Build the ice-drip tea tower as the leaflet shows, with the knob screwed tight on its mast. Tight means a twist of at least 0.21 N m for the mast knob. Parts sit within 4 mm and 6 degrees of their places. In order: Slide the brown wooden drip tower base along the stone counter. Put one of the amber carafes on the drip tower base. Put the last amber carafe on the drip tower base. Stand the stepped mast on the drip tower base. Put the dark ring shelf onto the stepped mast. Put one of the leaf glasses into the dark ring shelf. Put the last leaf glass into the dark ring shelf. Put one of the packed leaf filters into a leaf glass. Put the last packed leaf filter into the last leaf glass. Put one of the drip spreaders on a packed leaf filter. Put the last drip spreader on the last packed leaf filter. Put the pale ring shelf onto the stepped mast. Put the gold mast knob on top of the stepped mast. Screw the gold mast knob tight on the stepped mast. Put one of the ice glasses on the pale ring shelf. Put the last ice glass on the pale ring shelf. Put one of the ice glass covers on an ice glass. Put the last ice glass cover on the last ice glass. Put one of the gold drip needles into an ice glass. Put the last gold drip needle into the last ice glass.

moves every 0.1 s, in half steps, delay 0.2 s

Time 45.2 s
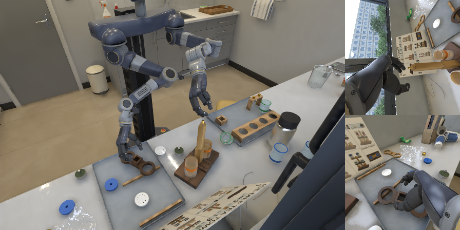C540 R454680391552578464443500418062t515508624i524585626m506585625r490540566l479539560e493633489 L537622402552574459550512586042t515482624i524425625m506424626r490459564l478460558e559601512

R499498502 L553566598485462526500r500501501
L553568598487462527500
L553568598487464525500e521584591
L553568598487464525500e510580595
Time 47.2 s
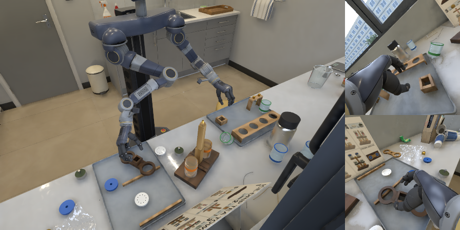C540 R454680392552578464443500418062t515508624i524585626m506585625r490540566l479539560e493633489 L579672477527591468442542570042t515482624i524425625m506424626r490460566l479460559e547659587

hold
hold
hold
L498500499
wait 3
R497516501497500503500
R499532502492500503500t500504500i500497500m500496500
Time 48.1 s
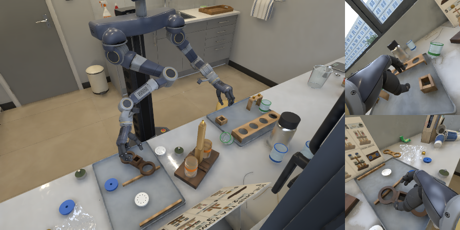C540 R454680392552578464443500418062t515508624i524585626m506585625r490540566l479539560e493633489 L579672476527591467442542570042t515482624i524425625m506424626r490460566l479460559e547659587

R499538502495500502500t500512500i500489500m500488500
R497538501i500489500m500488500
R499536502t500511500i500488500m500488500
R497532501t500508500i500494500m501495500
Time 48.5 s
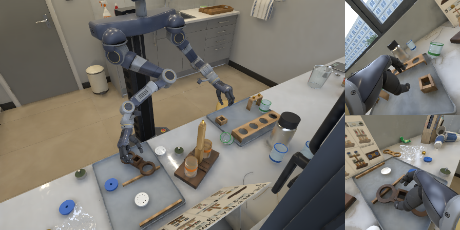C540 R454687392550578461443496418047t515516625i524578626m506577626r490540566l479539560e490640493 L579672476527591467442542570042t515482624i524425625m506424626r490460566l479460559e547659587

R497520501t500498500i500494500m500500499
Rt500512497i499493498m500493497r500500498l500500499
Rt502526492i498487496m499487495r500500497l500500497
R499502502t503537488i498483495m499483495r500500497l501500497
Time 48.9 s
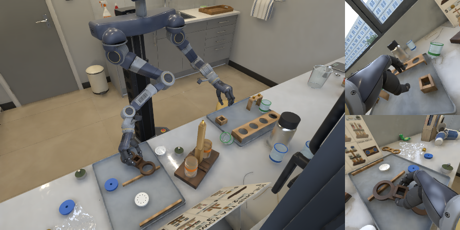C540 R454692392550577461442496418039t515518625i524572626m506573625r490540566l479539560e489642494 L579672476527591467442542570042t515482624i524425625m506424626r490460566l479460559e547659587

Rt503535488m499483494r500500497
Rt503535488i498482495m500482494r500500497l501501498
R498498499500500500500r500500497l500500498
R498476499t503534489r500500497l500500498
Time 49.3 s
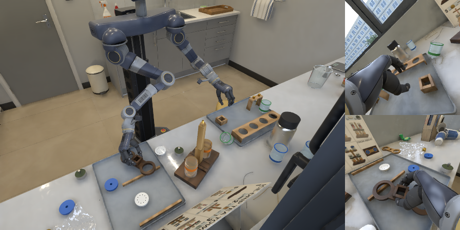C540 R454692392550577461443496418036t516520624i524571625m506572625r490540562l479539556e489642494 L579672476527591467442542570042t515482624i524425625m506424626r490460566l479460559e547659587

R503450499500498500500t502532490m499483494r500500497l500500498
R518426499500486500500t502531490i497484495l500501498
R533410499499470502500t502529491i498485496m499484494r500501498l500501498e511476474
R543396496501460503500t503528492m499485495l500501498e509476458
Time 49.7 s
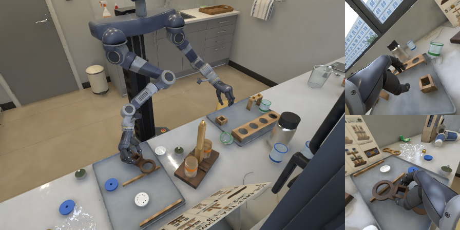C540 R455685392550578462444496417036t515520624i524571625m507572625r491540559l479540553e491638493 L579672476527591467442542570042t515482624i524425625m506424626r490460566l479460559e547659587

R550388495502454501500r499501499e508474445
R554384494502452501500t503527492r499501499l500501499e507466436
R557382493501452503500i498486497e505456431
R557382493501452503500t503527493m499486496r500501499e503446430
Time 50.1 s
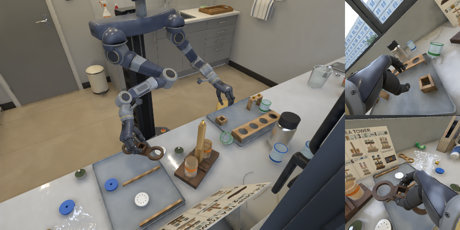C540 R466662391558579480472496404036t515520624i524571625m506571625r490541557l478541551e493632482 L579672476527591467442542570042t515482624i524425625m506424626r490460566l479460559e547659587

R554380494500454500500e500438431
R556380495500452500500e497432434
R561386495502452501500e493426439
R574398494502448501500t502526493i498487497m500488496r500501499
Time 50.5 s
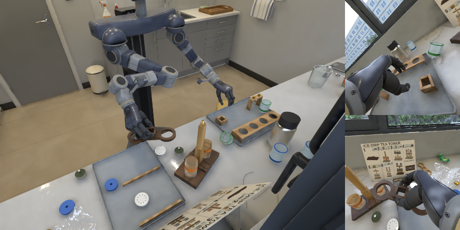C540 R479636390560580501507497400036t515520624i524571625m506571626r490542556l478542551e493619467 L579672476527591467442542570042t515482624i524425625m506424626r490460566l479460559e547659587

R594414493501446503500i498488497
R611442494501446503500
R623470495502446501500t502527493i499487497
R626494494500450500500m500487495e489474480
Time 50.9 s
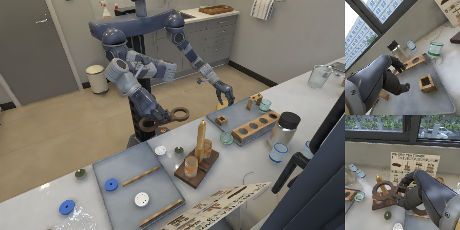C540 R497616389552582526546499411036t515520624i523571625m506571626r490543556l478542551e491605458 L579672476527591467442542570042t515482624i524425625m506424626r490460566l479460559e547659587

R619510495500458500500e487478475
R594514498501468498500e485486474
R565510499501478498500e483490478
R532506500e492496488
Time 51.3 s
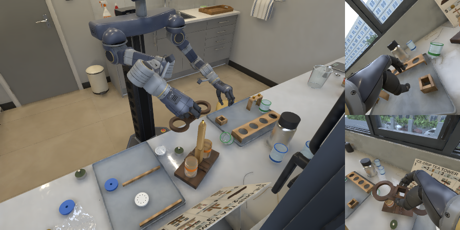C540 R523615388537582543574502433036t515520624i524571625m507571626r490543556l478542551e487600453 L579672476527591467442542570042t515482624i524425625m506424626r490460566l479460559e547659588

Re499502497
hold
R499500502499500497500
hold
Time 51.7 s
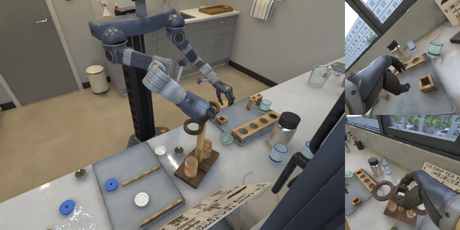C540 R529616388534582546579502438036t515520624i524571625m507571626r490543556l478542551e486599452 L579672476527591467442542570042t515482624i524425625m506424626r490460566l479460559e547659588

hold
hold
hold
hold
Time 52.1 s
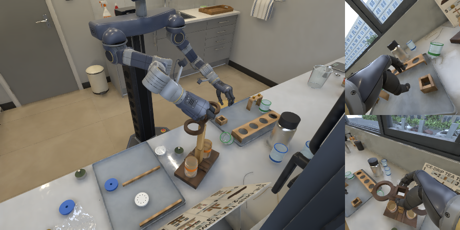C540 R529617388535582546579501439036t515520624i524571625m507571626r490543556l478542551e486599452 L579672476527591467442542570042t515482624i524425625m506424626r490460566l479460559e547659588

R499508502497502501500
R502520501497504501500
R501524503
R497522501500502500500
R497524501
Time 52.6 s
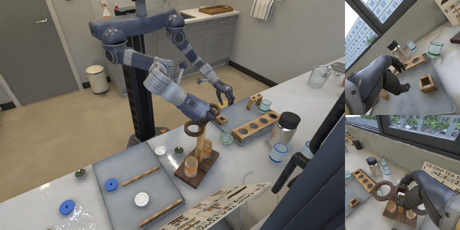C540 R530620388535583544578500437036t515520624i524571625m507571626r490543556l478542551e487602453 L579672476527591467442542570042t515482624i524425625m506424626r490460566l479460559e547659588

R497524501
R497522501
R497520501
R499512502
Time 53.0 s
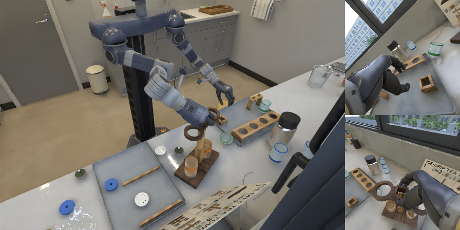C540 R530626388535583544578501437036t515520624i524571625m507571626r490543556l478542551e488605454 L579672476527591467442542570042t515482624i524425625m506424626r490460566l479460559e547659588

hold
hold
hold
R497524501
R497552501
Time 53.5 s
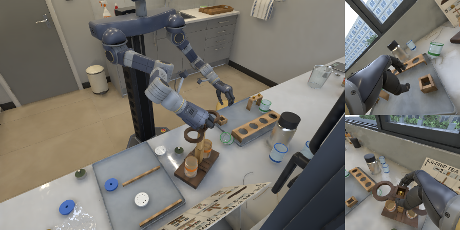C540 R530628388535583544578501437036t515520624i524571625m507571625r490543556l478542551e488606454 L579672476527591467442542570042t515482624i524425625m506424626r490460566l479460559e547659588

R497566501e500530506
R497570501e499530508
R497572501e496534505
R497572501
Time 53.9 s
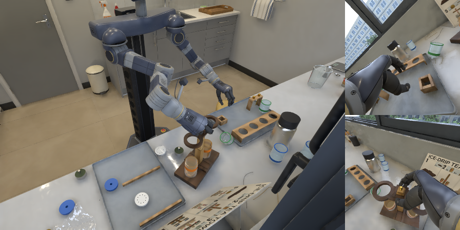C540 R530637388535583544578501437036t515520624i524571625m507571625r490543556l478542551e488611455 L579672476527591467442542570042t515482624i524425625m506424626r490460566l479460559e547659587

R497570503
R497566501
R499550502498498499500
R497530501498496499500
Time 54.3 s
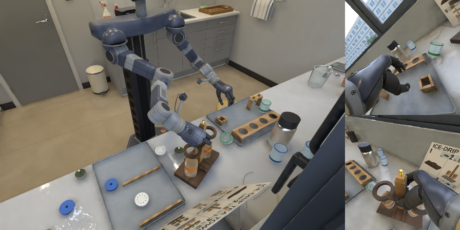C540 R530655388535583544578501437036t515520624i524571625m507571625r490543556l478542551e486621456 L579672476527591467442542570042t515482624i524425625m506424626r490460566l479460559e547659587

R497512501
hold
Rt503528493
hold
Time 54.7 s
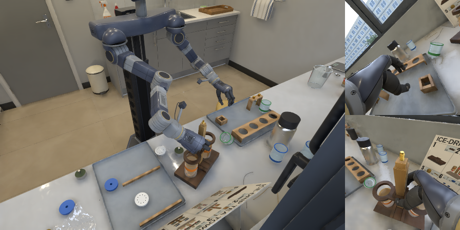C540 R530661388535583544579500438036t515520624i524571625m507571625r490543556l478542551e485623456 L579672476527591467442542570042t515482624i524425625m506424626r490460566l479460559e547659588

Rt502521495i499490498m499490497
R497502501501498503500t500507499i500497499m500497499
Rt499499500i500501500m500501500
Rt500498500i500502500m500502500
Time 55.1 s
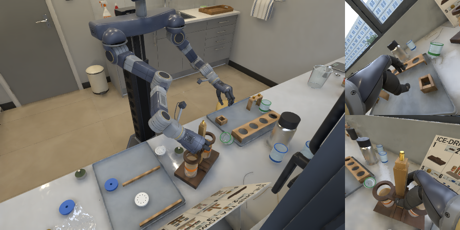C540 R530661388535583544579500438037t516519624i525571626m507571625r490543556l478542551e485622455 L579672476527591467442542570042t515482624i524425625m506424626r490460566l479460559e547659587

R498500504t500497500i500503500m500503500
Rt500497500i500504500m500504500
R499492502t499492500i499511500m500510500r500498504l500498504
R497466501t499494500i499509500r500499503l500499503
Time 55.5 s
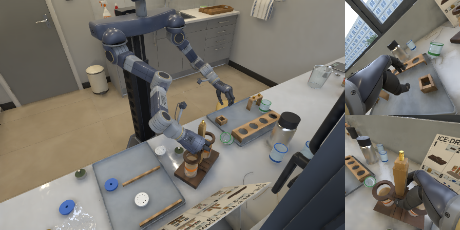C540 R530661388534583545579501439043t516516625i525574625m507574625r490543556l478542551e485622456 L579672476527591467442542570042t515482624i524425625m506424626r490460566l479460559e547659587

R496436500t500497500r500498506l501498505
R494412500500502500500r500499504l500500503e510456498
R489398500501506503500t500497500i500503500m500504500l500500503e510448496
R487382499501508503500t500490500i500510500m500510500r500500502l500500502e509438495
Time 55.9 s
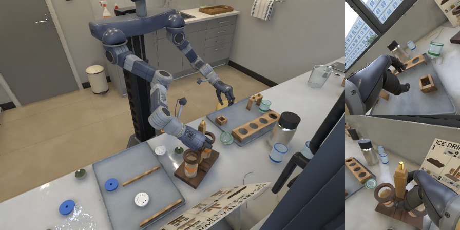C540 R529652388534583545579501439058t515510625i524583625m507583625r490540561l478540556e487617455 L579672476527591467442542570042t515482624i524425625m506424626r490460566l479460559e547659588

R486372498500508504500r500500502
R484366498500508504500r500500502l501500501
R484366498500508504500r500500502l501500501
R486366498500508504500r500500502
